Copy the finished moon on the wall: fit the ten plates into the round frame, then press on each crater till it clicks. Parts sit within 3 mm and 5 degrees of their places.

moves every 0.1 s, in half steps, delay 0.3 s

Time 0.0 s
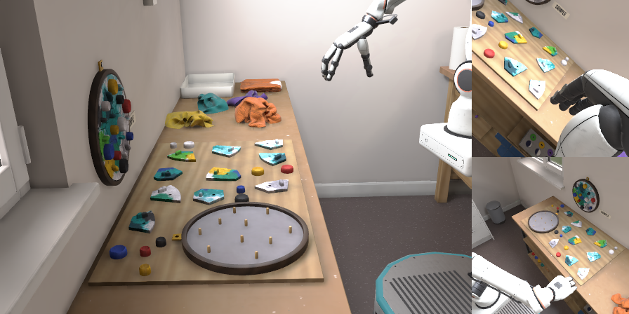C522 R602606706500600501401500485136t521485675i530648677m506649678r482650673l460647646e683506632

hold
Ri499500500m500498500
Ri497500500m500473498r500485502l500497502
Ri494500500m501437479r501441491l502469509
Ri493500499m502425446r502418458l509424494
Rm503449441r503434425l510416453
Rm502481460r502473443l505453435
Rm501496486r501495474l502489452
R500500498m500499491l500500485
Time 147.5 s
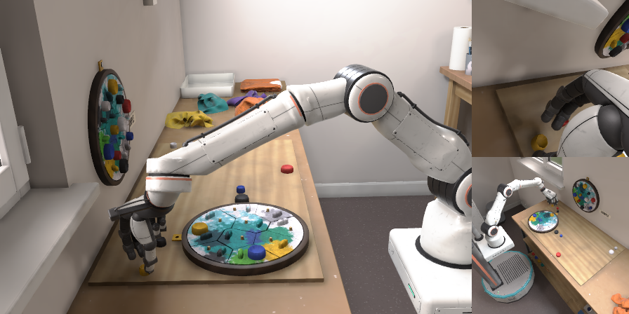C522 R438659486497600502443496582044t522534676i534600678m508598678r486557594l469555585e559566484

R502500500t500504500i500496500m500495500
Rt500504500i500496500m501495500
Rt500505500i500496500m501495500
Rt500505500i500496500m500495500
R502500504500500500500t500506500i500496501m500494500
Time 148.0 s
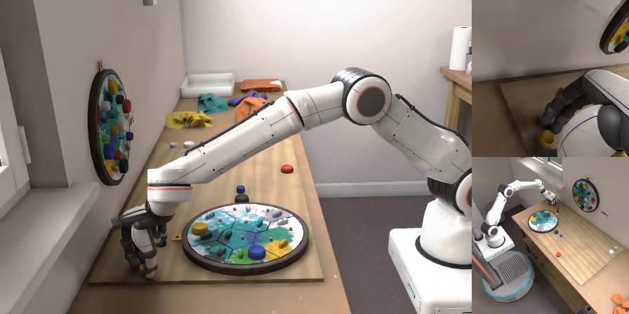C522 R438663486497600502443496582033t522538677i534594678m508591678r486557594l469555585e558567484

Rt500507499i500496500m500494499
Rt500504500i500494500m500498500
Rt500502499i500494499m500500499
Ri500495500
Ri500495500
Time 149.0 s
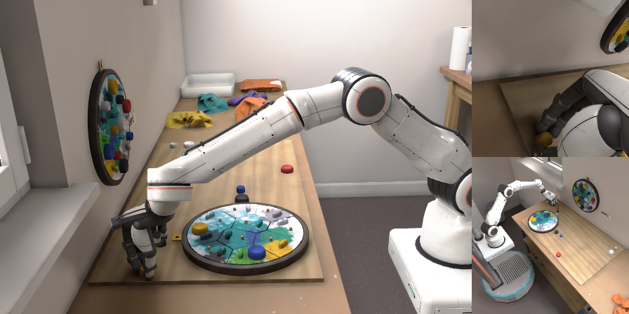C522 R438663486497600502443497582020t521541677i534580679m509583678r486557594l469555585e558567484

R548438522500520500500r500500496l501501496
R583442538500534500500t500512497m500493497r500501496
R606462548500544500500t501514497i499493498r500501496l500501497
R619486553500550498500t501515495m500492496r500501496l500501497
R623500555500552496500t501517495i498492497r499501496l500501497
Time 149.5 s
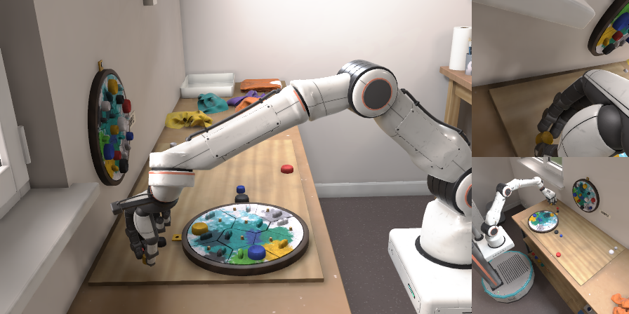C522 R443654488497600502448497586016t522545676i533581678m509583678r486557588l470556579e563562485

R625500554500552496500i498492497r499501497l500501497
R623502555502552496500r499502498
R619504553502550494500r500502498l500501498
R594510543500540494500
R567516531500530496500r500502499
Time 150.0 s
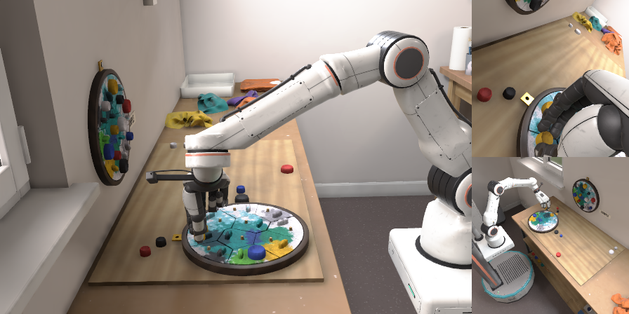C522 R474649502497600502491498600015t522545676i533580678m509583677r486558582l469558574e578549490

R535516517502516496500
R514510505502506496500
hold
R502502502
hold
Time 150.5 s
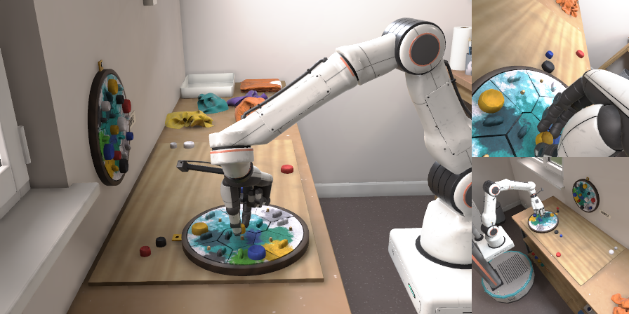C522 R495652511499600502522498597015t522545676i533580678m509583677r486561580l469559572e585545493

hold
R504502502t500520494i498491497m499490496
R504504504t502531489i497486494m499485493l500500501
R504506504t502532488i497485494m499484492
R502508504t503533488i497484494m499483492l501500500
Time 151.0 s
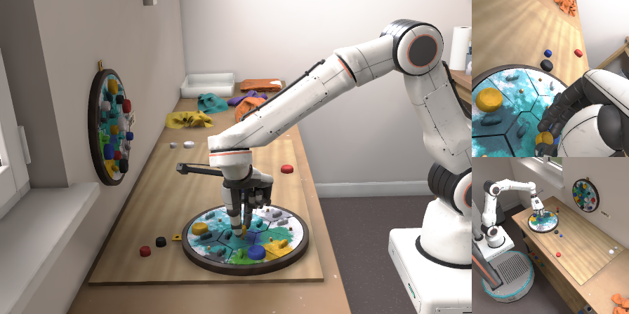C522 R496653511500600503523497597015t522545676i533580678m509583677r486561580l469559572e584545493

R502512502
R502514502
R502518500
R504524502
R502522502
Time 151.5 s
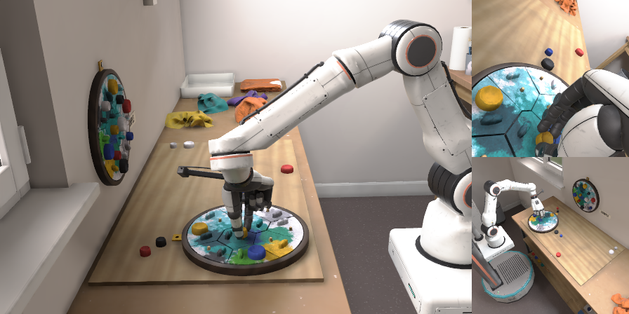C522 R496656512500600503523497597014t521546676i533579677m509582677r486561580l469559572e583546493

R504526502
R504526502t504535487m499484493
R504524502
R504512502
R504502502
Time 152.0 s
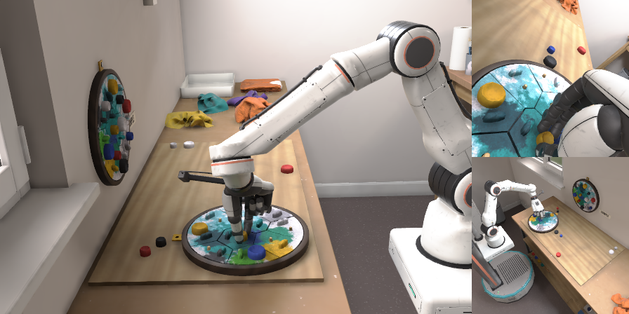C522 R496658512499600503523498597014t521545676i533579677m509582677r486561580l469559572e582546493

R504502502
hold
hold
R504502502t502518495i499492497m499492496
R504500502t500499500i500499500m500499500
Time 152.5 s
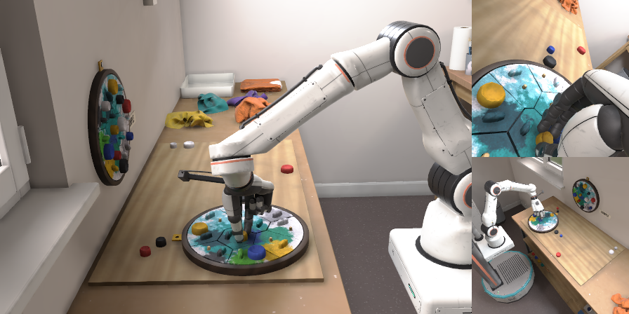C522 R496658512500600502523498597014t521546676i533579678m509582678r486561580l469559572e583546493

R502498502i500501500m500501500
Rt500499500i499502500m500502500
R502494500t500499500i499502500
R502486500t500498500i500503500m500502500
R496472500500498500500t500493500i500512500m500509500r500497504l501498503
R482462499500492500500t500494500i500512500m500509500r500496505l501496505
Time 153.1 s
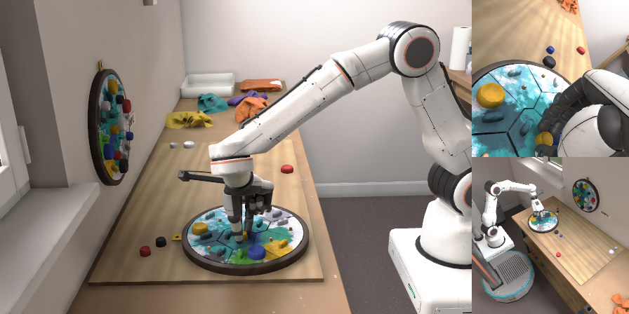C522 R496658512500600503523497597019t521543677i533581678m509585678r486561580l469559572e583546493

R446464496500476500500t500498500m500507500r500498509l500499506
R405474491500462500500r500499507l500499504
R383488489500454500500r500500503
R373496490500448502500r500500503l501500502
R371500490500448504500r500500503l501500502
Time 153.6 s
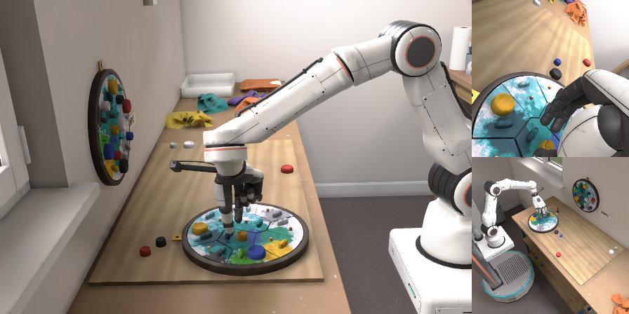C522 R487650511500600503511497599036t521537677i533594678m509595678r486558588l469557578e583546493

R371500490498448504500l501500502
R373506490498448504500r500500502l500500503
R381514489498452506500
R411526493498464506500l500500502
R448534496500478506500
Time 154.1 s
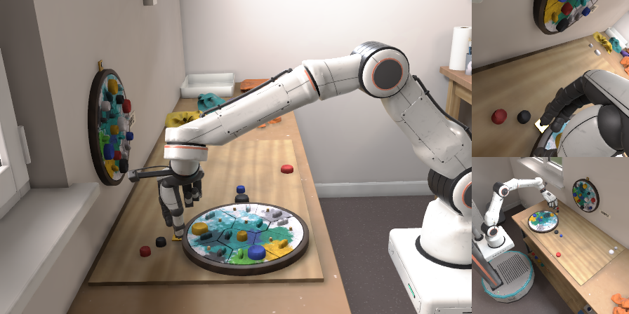C522 R453649508501600503464498593036t521538677i533595678m509595678r486557592l470556582e568556492

R478526498500488506500
R494514498498496506500
hold
R502500502
hold
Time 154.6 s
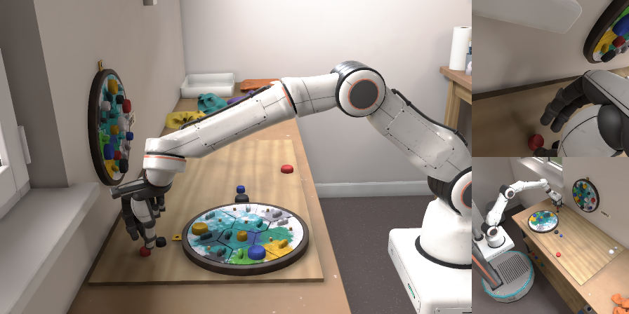C522 R436656506499600503443497582036t521538677i533595678m509595678r486557593l469556584e558565492

hold
R500510500t500503500i501498500m500497500
R500522498t500505500i501495500m500495500
R500530498t500505500m500495500
R502526500t500505500i500495500m500495500
R502516502t500504500i500495500m500495500
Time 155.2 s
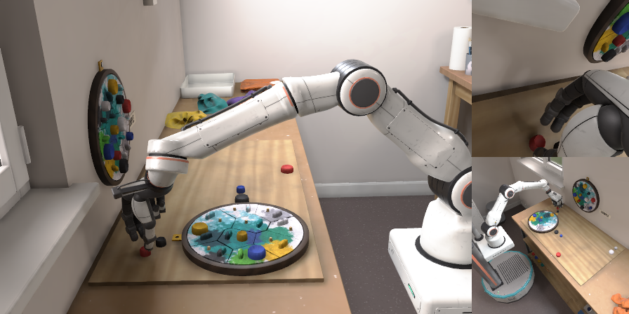C522 R435657506497600502443497582034t521539677i533594678m509594678r486557593l469556584e558565492

R502506502t500504500i500495500m500495500
Rt500499500i500495500m500499500
Rt500499500i500495500m500501500
Ri499495500
Rt500505499i499499499m500497499
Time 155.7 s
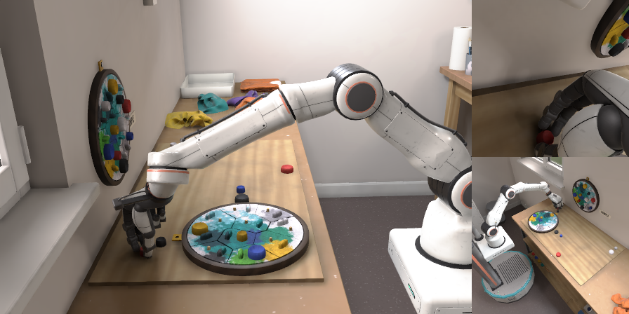C522 R435663506497600502443497582020t522545677i534586678m509587678r486557593l469556584e557567492

Rt501512497i499497498m500494498r500500497l501500498
Rt501518495i499494497m500492497r500500496l501501496
Rt501515496r500500496
Rt501516496i498493498m499492497r500500496l501501496
Rt501516495r500500496l501501497
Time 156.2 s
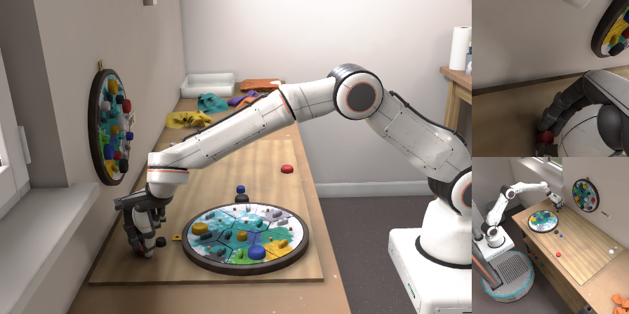C522 R435663506497600502443497582017t522546677i534582678m509586678r486557593l470556584e557567492

R502494502r500501496l500501497
R502486502i499492497r499501496l500501497
R506468502
R516450501500504500500m500491496r500501496l500501497
R552440502500512500500
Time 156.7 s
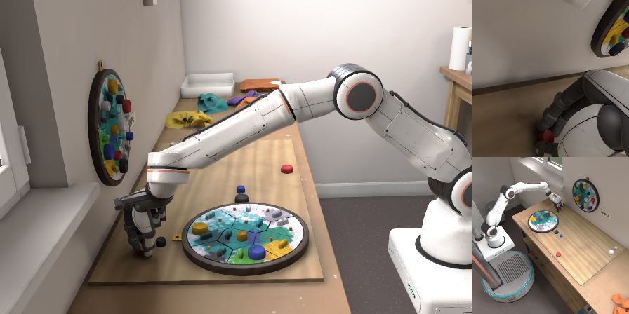C522 R435663506497600502443497582015t522548676i533582678m508586678r486558586l470558577e557566492

R593442503500520500500r500501497l500501497
R621462503500528500500i498493498r499502498
R631486504500530498500
R635498505500530496500
R637498505502532496500
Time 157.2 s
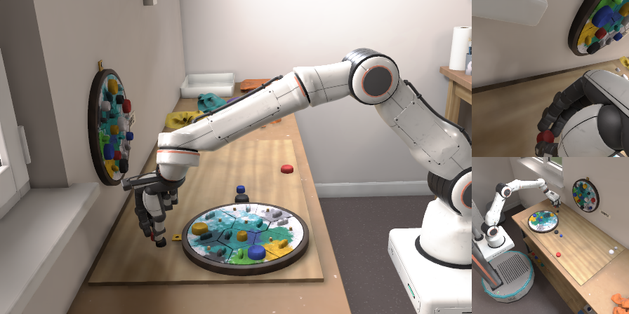C522 R446651506497600502450496587015t522547676i534581677m508585678r486559581l469559573e567557492

R637500505502532496500
R639500503500532496500
R639500505500532496500
R631504506500532496500
R603512504500524494500
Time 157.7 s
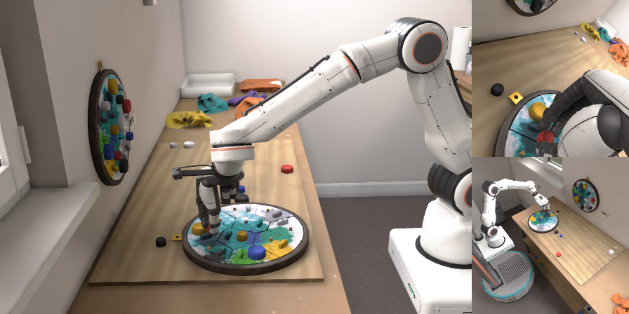C522 R482649507497600503477496597015t522547676i533582678m508585678r486560579l469560572e588543493

R570516502500516494500
R538514501500510496500
R514510501
R504506502
R502502502500500496500
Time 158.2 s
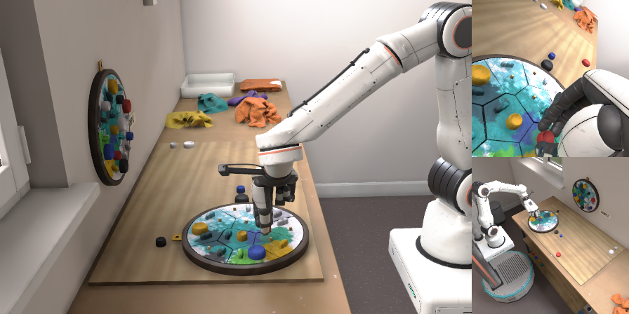C522 R512652508498600503500497600015t522547676i533582678m508585678r486560579l469560572e605538495

hold
R500498500t500516496m500492497r500501500
Rt500519494i499491497m500490496
R500502500t501530489i498486495m500485494l501499501
R500506500t502532487i497485494m499484492
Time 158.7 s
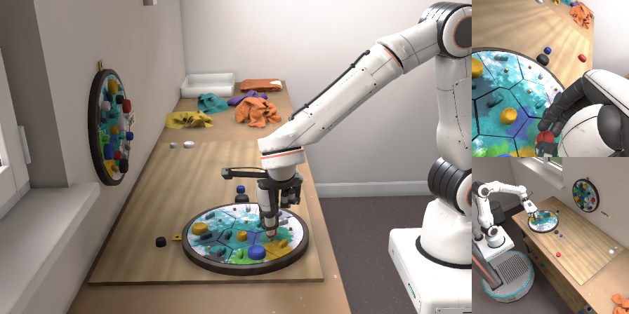C522 R514653508500600503502497600015t522547676i533582678m508585678r486560579l469560572e604538495

R500508500t503533487i497485494m499482492
R500508502
R502512502
R502516502
R502520500
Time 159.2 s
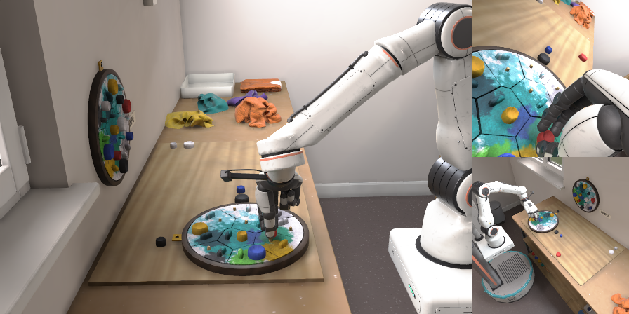C522 R513654508500600503502497600013t521549676i534580677m508586678r486561580l469559573e603538495

R502524500
R502522502
R502524502
R502524502
hold
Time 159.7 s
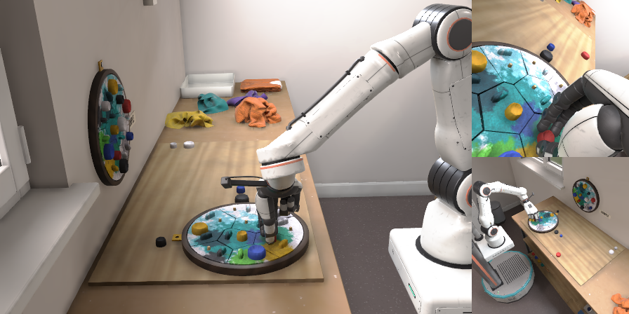C522 R513658508500600503502497600013t521549676i534580677m509586678r486561580l469559573e601539494

R504512502
R504500502
R502500502
hold
hold
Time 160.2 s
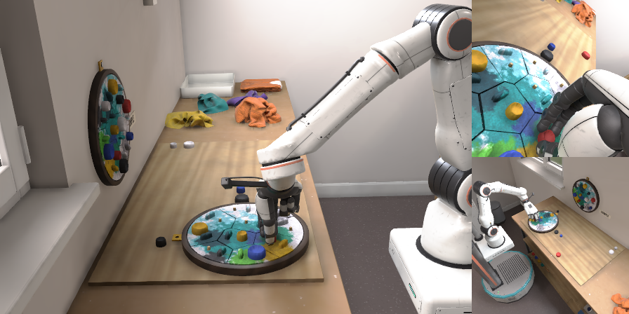C522 R513658508500600503502497600012t521549676i534580677m509586678r486561580l469559573e601539494

R504500502t502517495i498493498m500491497
R504498502t500499500i500500501m500499500
Ri500501500m500501500
R502496502t500499500i500501499m500501500
R502492502t500499500i500501499m500502500
R502484502t500499499i500502499m500503499
R509472507t500492500i500511500m500508500r500499502l500499502
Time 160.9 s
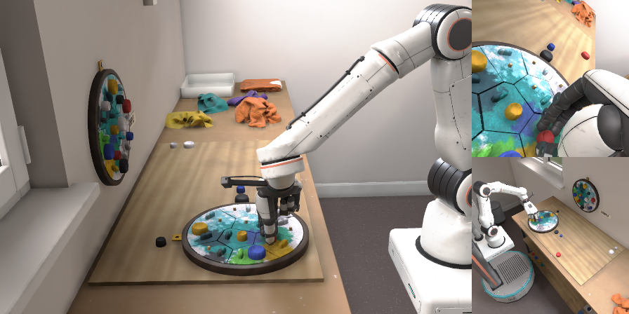C522 R513658508500600503502497600017t521547676i535582678m509587678r486561580l469559573e601539495

R522462520t500486501i499517501m500512500r500497509l501497508
R554466550t500487501i499516501m500512500r500499507l500499506
R580480574m500506500r500499503l500499503
R580494572m500502500r500500503l500500502
R560502553l501500502
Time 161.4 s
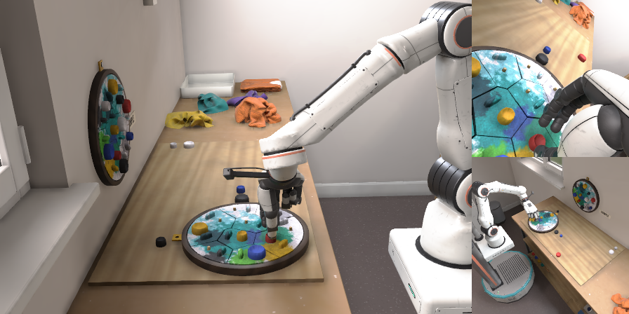C522 R515652510500600503502497600036t521538676i535594678m509596678r486559584l469557576e607538496

R534504529r500500503l501500502
R515504513r500500503l501500502
R502502504l500500502
Rr500499502l500500502
Rl500499502
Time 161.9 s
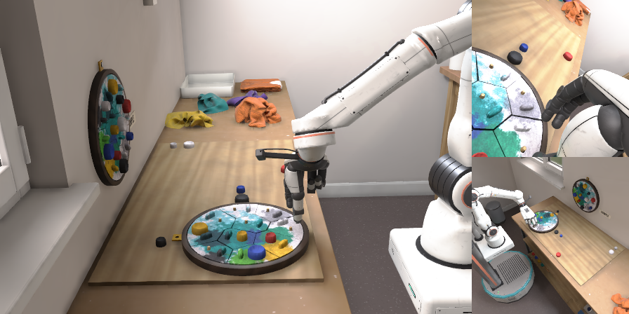C522 R532651525499600502502498600051t521531677i534602678m509603678r486558590l469557581e626536501

Rr500499501l501499501
hold
B500495500
B500486500
B500476500
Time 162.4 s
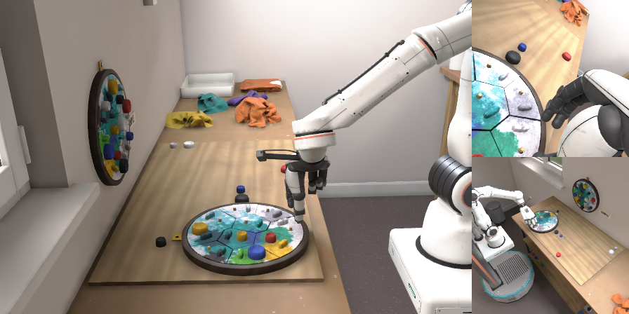C522 R532651525500600503502497600051t521531677i534602678m509603678r486557593l470556584e625536501

B500466500
B500458499
B500451499
B500444500
B499439500
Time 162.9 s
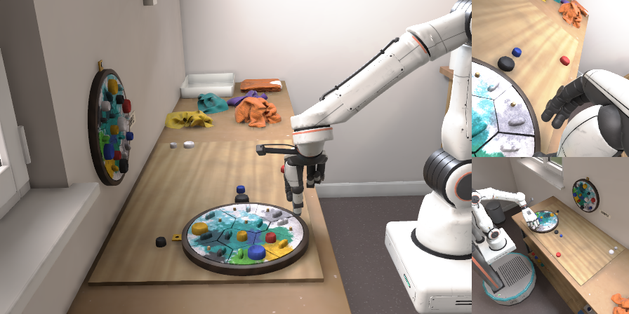C522 R533651537500600503502497600051t521531677i534602678m509603678r486557594l470555584e625536510

B499436499
B500433499
B500431500
B500432500
B500434499
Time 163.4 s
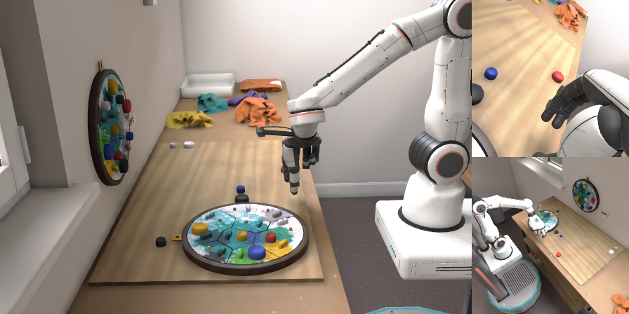C522 R534651570500600503502497600051t521531677i534602678m509603678r486557594l470555584e626536541

B500438499
B500443500
B500449500
B500456500
B499463499
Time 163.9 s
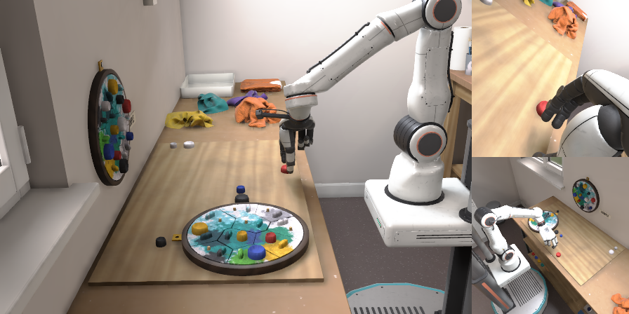C522 R535651606500600503502497600051t521531677i534602678m509603678r486557594l470555584e627536577

B499472499
B500482500
B501492500
hold
hold
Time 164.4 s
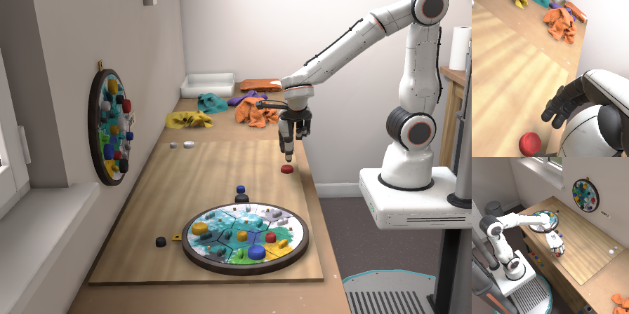C522 R536651627500600503503497600051t521531677i534602678m509603678r486557594l470555584e628536600

hold
hold
R500518500t500502500i500498500m500498500
R498536498t500506500i500495500m500495500
R498550498m500495500
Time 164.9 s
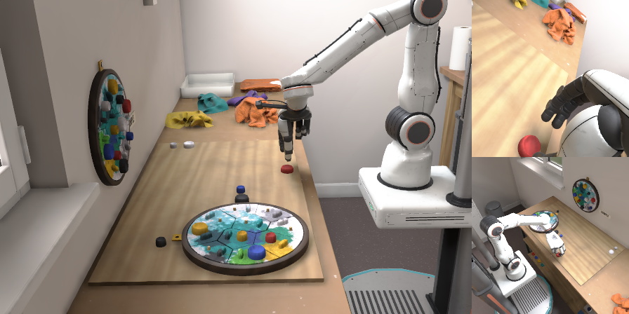C522 R536651627500600503503497600051t521531677i534602678m509603678r486557594l470555584e628536602

R500554500t500505500i500495500m500495500
R502542500t500504500i500495500m500495500
R502522500t500504500i500495500m500495500
R500508500t500499500i500495500m500495500
Rt500504499i499499499m500498499
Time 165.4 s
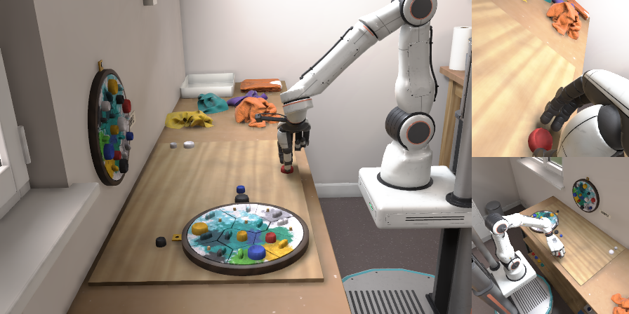C522 R535662627500600503503497600038t521537677i534596678m509596678r486557594l470555584e621536601

Rt501511497i499496498m500496498r500500497l500500498
Rt502518496i499494498m500493497r500500496l501500496
Rt502518495i499492498r500500496l501501496
Rm500492498r500500496l501501496
Rt501516496r500500496l501501497
Rt501512497i499494499m500494498r500501496l500501497
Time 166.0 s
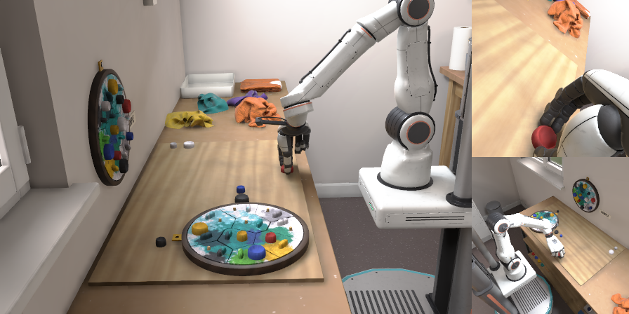C522 R535664627500600503503497600033t521539676i534593677m509593677r486557591l470556582e619536601

Rt501507499i499497500m500496499r500501496l500501497
R502498502t500504499i499498500m500497499r499502498
R500490500r499501500l500500501
R500472498t500506499r499501502
R493452489r500500502l501499502
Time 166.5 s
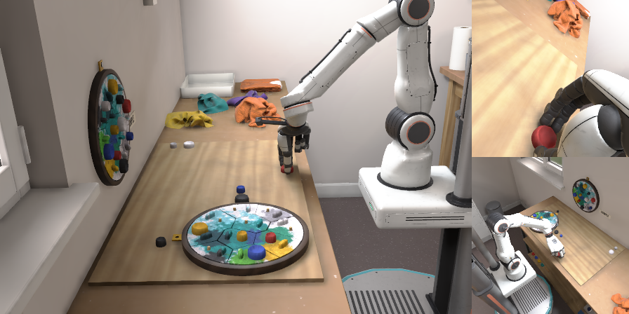C522 R535664627500600503503497600032t521540676i534593678m509594678r486558585l470557576e619536601

R477440460500496500500r500500502l501499502
R458440429500494500500
R446460404500492500500
R437484391498490500500
R435500387498490498500
